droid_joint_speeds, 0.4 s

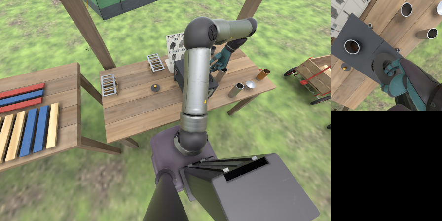R joints 18 47 -53 74 43 98 17, 425 -283 304, -4 86 -51, 1 -51 -86, 28, tips 15 29 123, 23 73 125, 6 71 125, -10 43 56, -22 42 51. Torso joints 597. Base. Camera 1 132 801, 41 -14 -90, -32 -95 0

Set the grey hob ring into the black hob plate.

[-0.68, -0.25, -0.32, 0.61, -0.14, -0.76, 0.12, 0.86, 0.000, 0.000, 0.000, 0.000, 0.000, 0.000, 0.000, 0.000, 0.000, 0.000, 0.000, 0.000, 0.000, 0.000, 0.000, 0.000, 0.000, 0.000, 0.000]
